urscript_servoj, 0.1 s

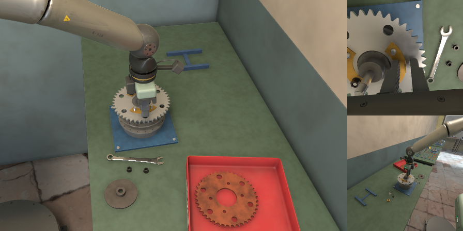R joints 30 39 38 97 -28 54 19, 577 -30 118, 0 0 -100, 0 -100 0, 16. Torso joints 537. Camera 487 -669 777, 18 66 -73, 97 -22 4
servoj([0.5276, 0.6747, 0.6603, 1.6947, -0.4925, 0.9466, 0.3235])
rq_move(217)
set_torso([0.537])

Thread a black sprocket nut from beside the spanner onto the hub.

servoj([0.5308, 0.6651, 0.6647, 1.6917, -0.4852, 0.9570, 0.3185])
